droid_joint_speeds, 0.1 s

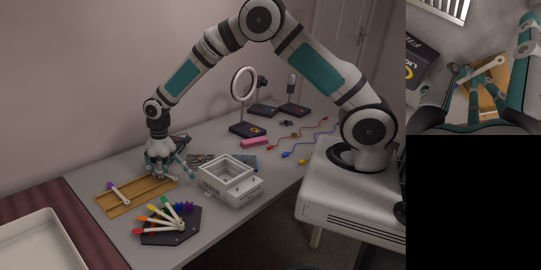R joints -7 44 93 0 43 -77, 635 72 21, 0 0 -100, 11 99 0, 7, tips 0 -12 145, 106 -34 135, 7 10 145, -6 9 145, -105 -34 137. Torso joints 608. Base. Camera 119 756 611, 41 -79 -46, -89 -46 0

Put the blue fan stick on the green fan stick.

[0.00, -0.04, 0.00, 0.00, 0.04, 0.00, 1.00, 0.000, 0.000, 0.000, -0.012, 0.004, 0.005, 0.000, 0.000, 0.000, 0.000, 0.000, 0.000, 0.000, 0.000, 0.000, 0.001, 0.000, 0.000, 0.00]
